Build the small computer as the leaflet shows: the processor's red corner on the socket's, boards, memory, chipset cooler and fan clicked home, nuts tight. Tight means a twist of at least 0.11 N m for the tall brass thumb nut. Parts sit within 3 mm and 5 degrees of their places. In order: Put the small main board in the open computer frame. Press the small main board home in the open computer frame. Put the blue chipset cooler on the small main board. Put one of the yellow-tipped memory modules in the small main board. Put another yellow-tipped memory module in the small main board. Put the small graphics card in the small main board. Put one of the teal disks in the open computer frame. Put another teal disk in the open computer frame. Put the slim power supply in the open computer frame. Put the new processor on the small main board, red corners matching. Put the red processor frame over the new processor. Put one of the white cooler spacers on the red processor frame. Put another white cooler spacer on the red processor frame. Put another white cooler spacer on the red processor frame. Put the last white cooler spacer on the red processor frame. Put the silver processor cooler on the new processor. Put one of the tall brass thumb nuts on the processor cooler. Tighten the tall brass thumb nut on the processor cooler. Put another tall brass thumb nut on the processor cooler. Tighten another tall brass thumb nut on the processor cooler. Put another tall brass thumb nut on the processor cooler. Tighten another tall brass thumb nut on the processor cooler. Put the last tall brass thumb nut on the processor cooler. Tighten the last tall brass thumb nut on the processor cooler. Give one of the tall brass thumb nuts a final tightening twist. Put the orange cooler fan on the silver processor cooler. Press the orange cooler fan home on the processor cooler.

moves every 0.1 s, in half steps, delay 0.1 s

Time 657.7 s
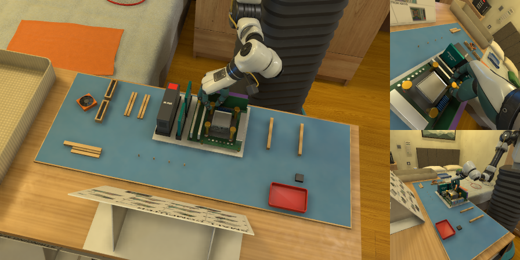C556 R530752444501600500400501491013t513531624i524558625m505560625r490543556l478541551e558729523

Rt502494500i500510500m500507500r500497503l501498503
Rt501497500i500507500m501504500r500498506l500498505
Ri500502500
Rt500501501m501500500r500500503l500500502
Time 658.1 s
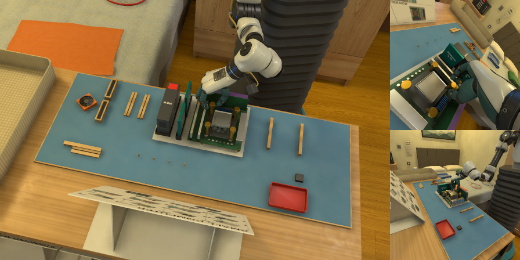C556 R530752444501600500400501491025t514527624i524567625m505566625r490540561l478539555e558729523

Rr500500502l501500502
Rr500500502
Rt501500500r500500502
Rr500500502l500500502
Rr500500502
Rl500500502
Rt500499500i500501500m500502500
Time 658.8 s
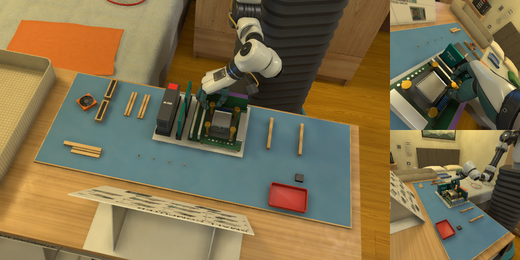C556 R530752444501600500400501491024t515527624i524566625m506566625r490540566l478539559e558729523

R501488502500490500500
R501476502500478500500t500499500
R502468504500472500500
R502468504498472501500
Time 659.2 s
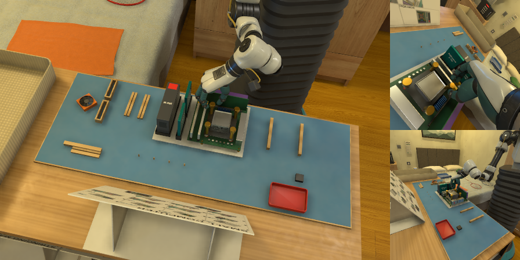C556 R530749444501600500402501479027t515526624i524567625m506568625r490540566l479539560e556730525

R503476501498478501500
R503484501500486500500
R503490501500492500500
hold
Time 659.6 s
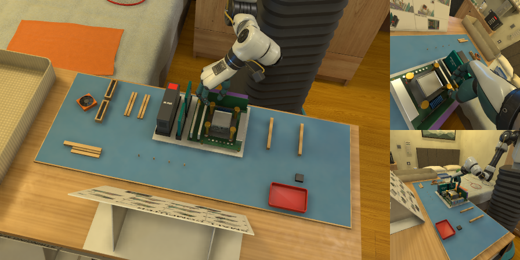C556 R530745445501600500405501467027t515526624i524567625m506568625r490540566l479539560e555730526

hold
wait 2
R478476498500496500500t500491500i500510500m500509500
R449458497500490500500t500482500i500518500m500517500
R418460495500484500500
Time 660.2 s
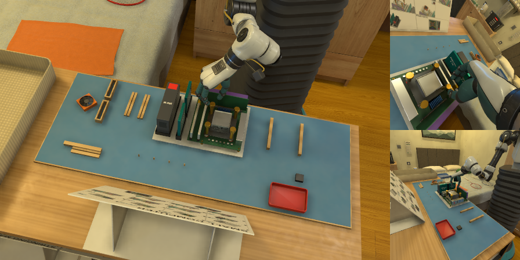C556 R527743444501600499406500465036t515522625i524573625m506573625r490540566l479539560e548728525

R400480494500480500500
R389494494500478500500
R389502494500478500500
R390508496500478500500
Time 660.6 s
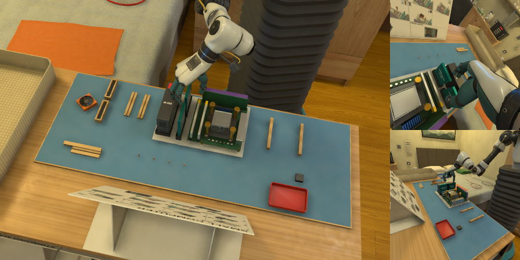C556 R506740442501600500412501452062t515508624i524585625m506585625r490540566l479539560e519717531

R391512493498478501500
R391518493498478501500
R393522492498480501500
R393526492498480501500
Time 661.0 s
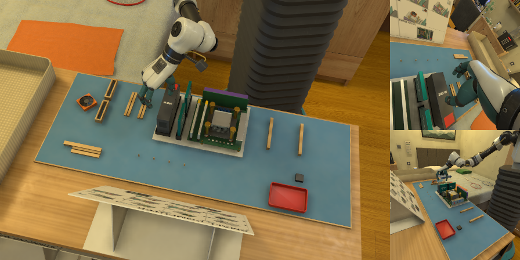C556 R483744441501600501421501439062t515508624i524585625m506585625r490540566l479539560e500701537

R393528492498478501500
R393534492498478501500
R400538494498480501500
R416542496499484503500
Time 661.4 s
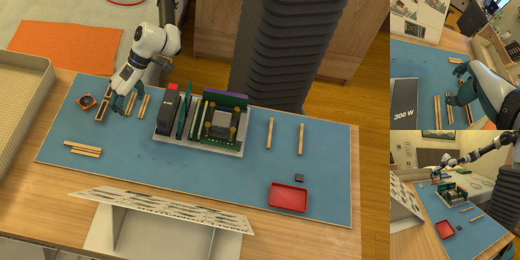C556 R461750438502600500431501428062t515508624i524585625m506585625r490540566l479539560e498696535

R438542497499488503500
R467532499
R489520500499496503500
hold
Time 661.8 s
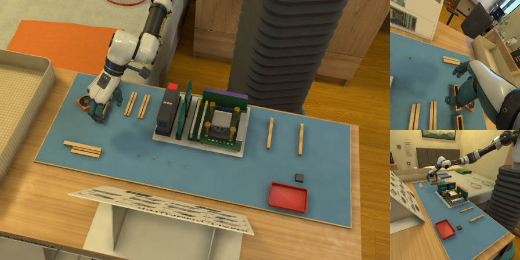C556 R449757437501600500436501423062t515508624i524585625m506585625r490540566l479539560e501699529

hold
R503498503500500500500
hold
hold
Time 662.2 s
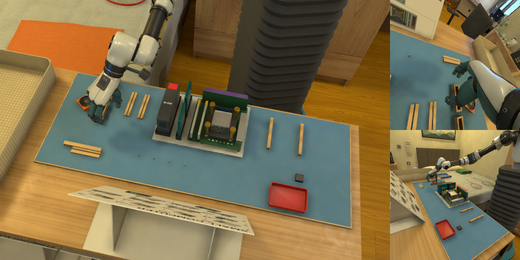C556 R449758438501600500437500423062t515508624i524585625m506585625r490540566l479539560e502699529

B502499495
B509497481
B516494463
B521492451
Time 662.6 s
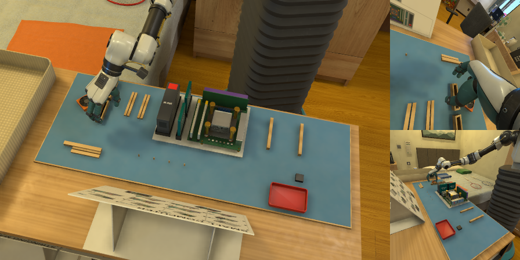C556 R444758442500600500434500425062t515508624i524585625m506585625r490540566l479539560e499699531

B522491451
B518493460
B511496476
hold
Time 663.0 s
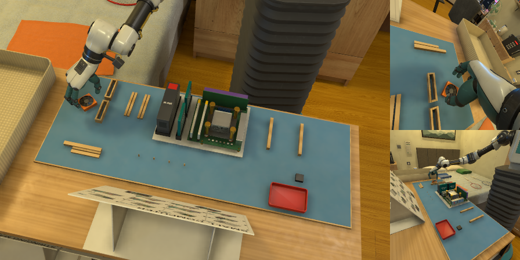C556 R427759455501600500424501434062t515508624i524585625m506585625r490540566l479539560e494699537

hold
hold
hold
hold
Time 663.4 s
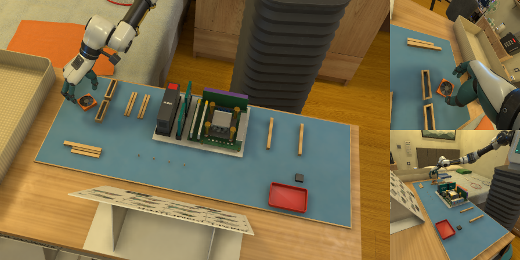C556 R427758457500600500424500435062t515508624i524585625m506585625r490540566l479539560e494699537

hold
hold
hold
hold
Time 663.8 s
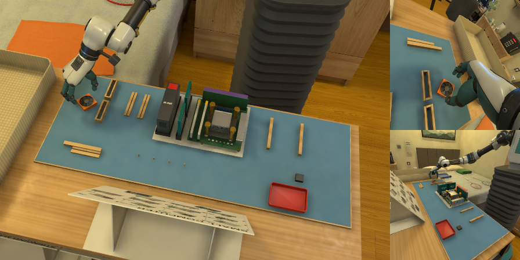C556 R427759456501600500424500435062t515508624i524585625m506585625r490540566l479539560e494699537

R504504507
R504514507
R504516507
R502508503
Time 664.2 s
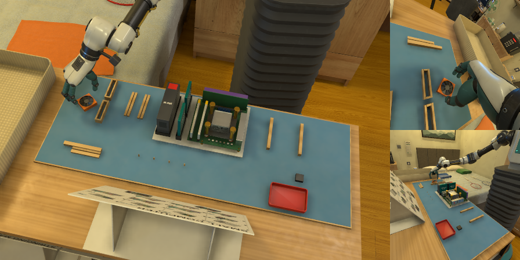C556 R427761457501600500424501435062t515508624i524585625m506585625r490540566l479539560e495700537

hold
R503498501
hold
hold
hold
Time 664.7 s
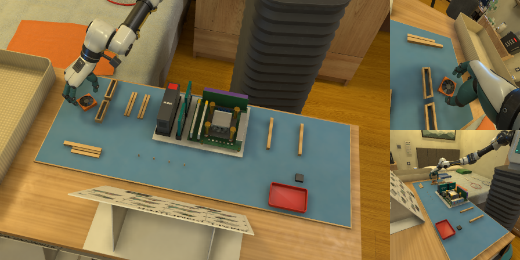C556 R427762457501600500424500435062t515508624i524585625m506585625r490540566l479539560e495700536

hold
hold
R504494502
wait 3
R503512501499500503500
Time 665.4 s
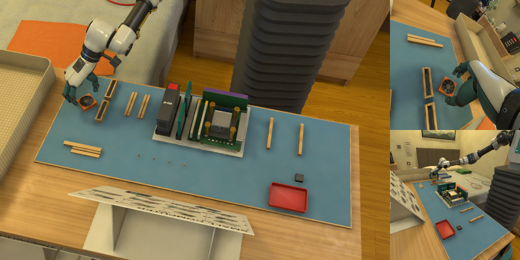C556 R427762457501600500424500435062t515508624i524585625m506585625r490540566l479539560e495700537

R504528502
R504532502501498502500
R503520501
R503512501
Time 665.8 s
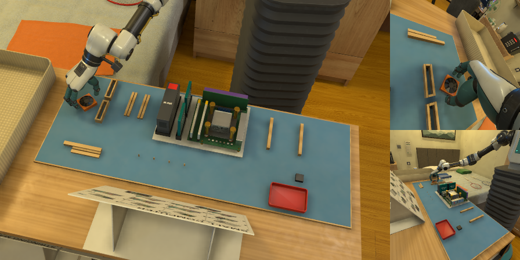C556 R427768457499600500425500434062t515508624i524585625m506585625r490540566l479539560e498703534

R504506502
hold
hold
hold
R503496501
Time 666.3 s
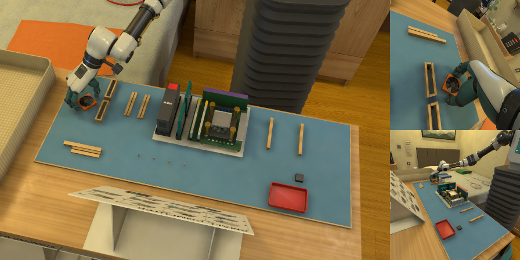C556 R427769457499600500425500434062t515508624i524585625m506585625r490540566l479539560e499704533

hold
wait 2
Rt500505500i500495500m500495500
hold
Rt500505500i500495500m500495500
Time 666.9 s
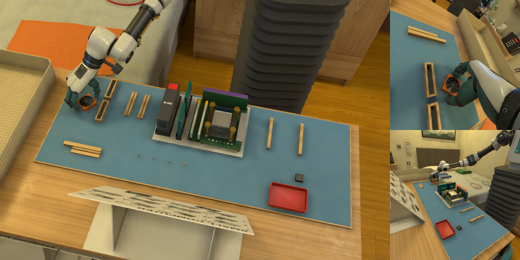C556 R427769457499600500425500434057t515510625i524583625m506582625r490540566l479539560e499704533

Rt500504500i500495500m500495500
Rt500504500i500495500m500495500
Rt500504500i500495500m500495500
Rt500499500i499500500m501500500
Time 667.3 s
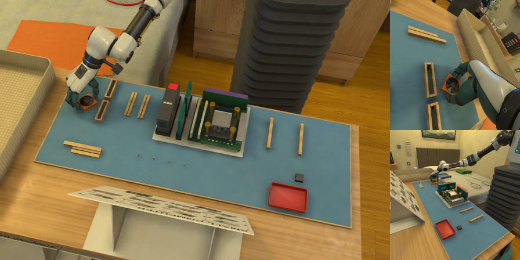C556 R427769457499600500425500434048t515514625i524577625m506577625r490540566l479539560e499704533

Rt500505500i499499500m500499500
Rt501510499i499497500m500497499r500500497l500500498
Rt501513498i500495499m500495498l501500497
R504490502t501511498i500494499r500500497
R503478501t500511498i500492499m500493499r500500497l501501497
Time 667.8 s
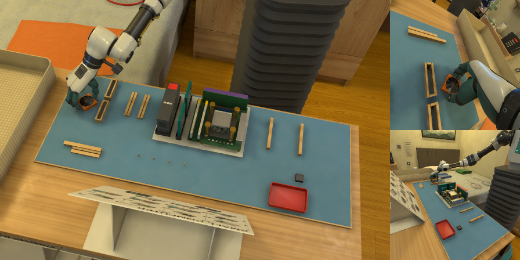C556 R427769457499600500425500434046t515516624i524577625m506577625r490540563l479539557e498704533

R503474501r500500497
Rr500500497l500500498
R504492502t501512499i499494500r500500497l500500498
hold
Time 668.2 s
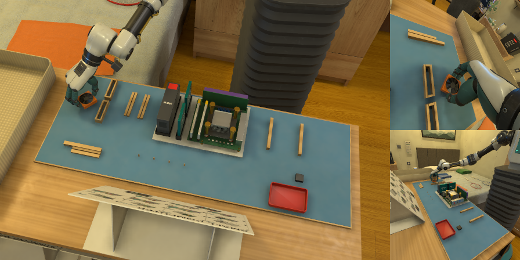C556 R427766457499600500425500434046t515515624i524576626m506576625r490540559l479540554e497702535

Ri499494499r500501498l500501498
R506494501
R512478500
R524460497500496500500t501513498r499501499l500501499
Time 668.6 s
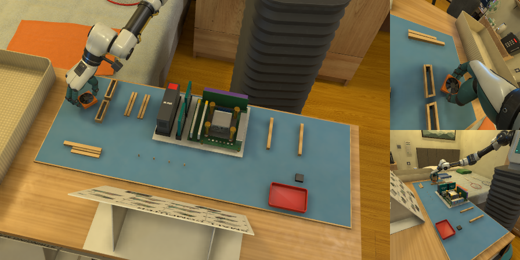C556 R428765457499600500425500434046t515515624i523576625m506576625r490541558l479541552e497702536

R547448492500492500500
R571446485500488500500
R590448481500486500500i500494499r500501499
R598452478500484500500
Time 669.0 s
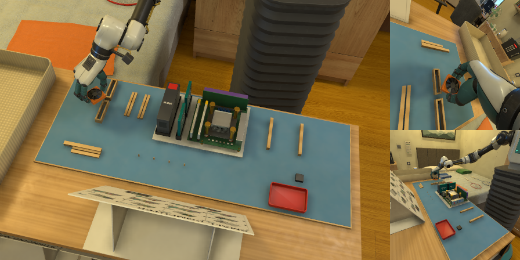C556 R443754454498600500431499428045t515515624i524576625m506576625r490542556l478542552e492697546

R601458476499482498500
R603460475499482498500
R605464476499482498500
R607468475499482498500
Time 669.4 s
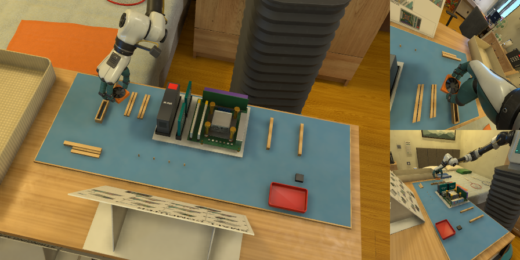C556 R461747450499600499439498421045t515515624i524576625m506576625r490542556l478542551e490695550

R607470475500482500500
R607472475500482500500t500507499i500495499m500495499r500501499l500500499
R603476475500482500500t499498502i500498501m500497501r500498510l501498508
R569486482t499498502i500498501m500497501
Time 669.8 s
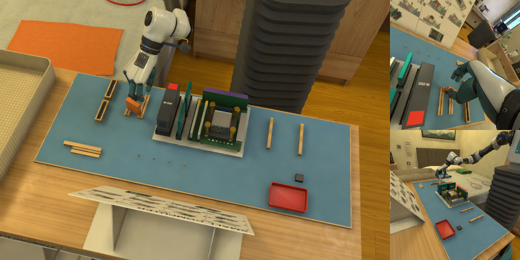C556 R483742445498600499450498414024t516529623i524568624m506568624r490542558l478541553e498705547

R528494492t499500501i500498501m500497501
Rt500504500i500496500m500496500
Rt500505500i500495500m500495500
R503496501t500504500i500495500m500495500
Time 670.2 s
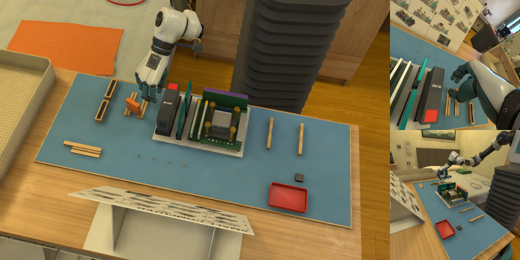C556 R486742444499600499451498413019t515530624i524564625m506563625r490540566l479539559e500708546

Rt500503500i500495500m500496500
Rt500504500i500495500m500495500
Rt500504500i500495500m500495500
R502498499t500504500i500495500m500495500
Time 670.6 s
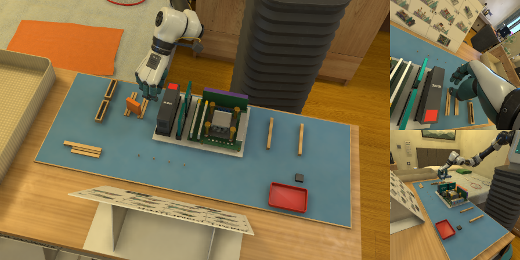C556 R486742444499600499451498413009t515534624i524558625m506557625r490540566l479539559e500708546

Rt500504500i500495500m500495500
Rt500504500i500495500m500495500
R494500502t500493500i500506500m500510500
R469510510t500480500i500521500m500521500
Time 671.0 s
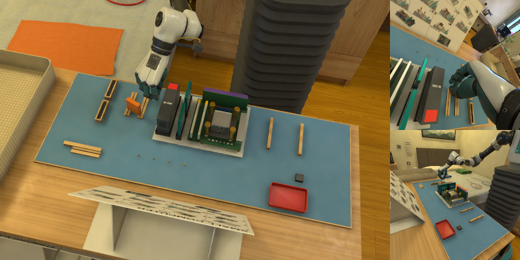C556 R486742444499600499451498413002t515537624i524554626m506554625r490540566l479539559e500708546

R438524518t500472500i501527500m500527500
R415534526i500524500m500523500
R408534527
R425526524m500506500
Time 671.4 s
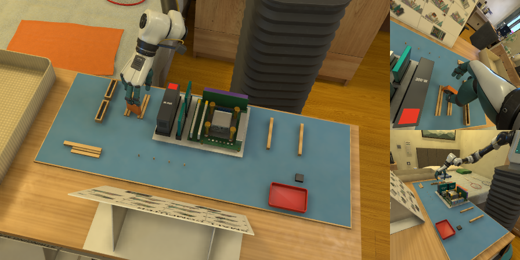C556 R470748448499600499451499413059t515510624i524583626m506584625r490540566l479539559e492697551

R447518517t500498500
R470510509
R486504504
R496500500
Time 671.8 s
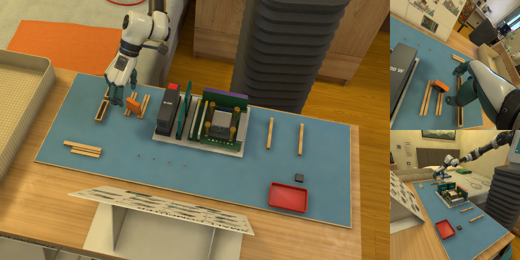C556 R462752451499600499451498413062t515508624i524585626m506585625r490540566l479539559e490693552

R500498500
hold
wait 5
Rt500498500i499504500m499494498
Rt500491501i496511501m499478488
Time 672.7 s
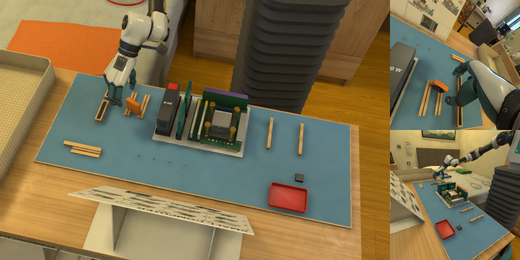C556 R461752451499600499451498413062t515508624i524585626m506585625r490540566l479539559e490694552

Rt500484500i494517499m499461467
Rt500483498i494515497m500467460
Ri495509498m501483467
hold
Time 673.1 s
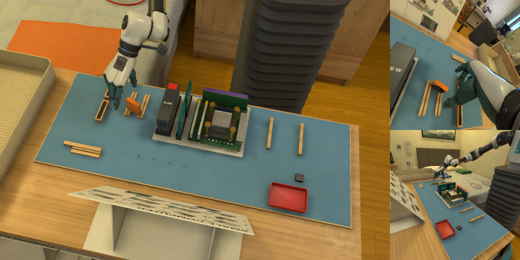C556 R461752451499600499451498413068t515491624i517603624m505545588r490540566l479539559e490694552

Rm501498493
Rm500500495
hold
hold
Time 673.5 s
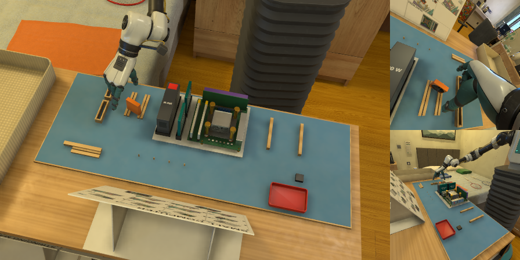C556 R461752451499600499451498413071t515488623i515605624m506543576r490540566l479539559e490694552

hold
R503496501500502500500t500502501i500498501
R503490501497514495500t500517502i500482502
R506484501494528490500
R506486501491536489500
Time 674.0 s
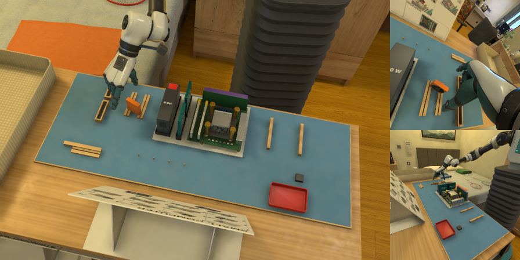C556 R461751451501600497446498416057t515497625i515594626m506544574r490540566l479539559e489693552

R507492503490536488500t500501499
R507496503488536489500t500502500
R506496501489536490500t500507500i500492500m500500499r500500499
R507498503489538490500t500501500i500499500m501500500r501500500
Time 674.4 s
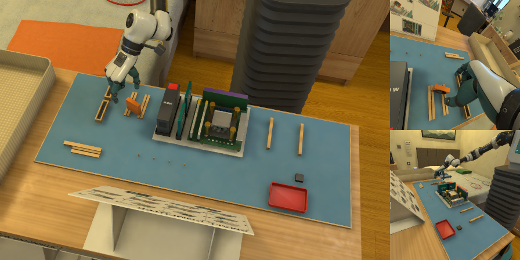C556 R462750451508599488426498433046t515505625i515587626m506544574r490540566l479539559e490694553

R507498503487538491500t500509500i500491500m500500499r500500499l500500499
R507500503486536492500t500498500i500504500m500500501r500500501l500499500
R508500502486536492500
R508502502487536494500l500500501
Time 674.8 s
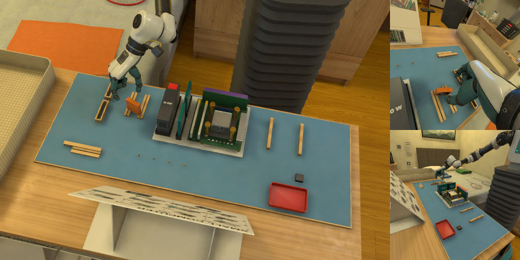C556 R463750451509597477411498455039t515510625i515583626m506544574r490540566l479539559e493698554

R508500502485538495500
R508502502485538495500
R510502501485536498500m500500499
R510504501485536498500r500500499
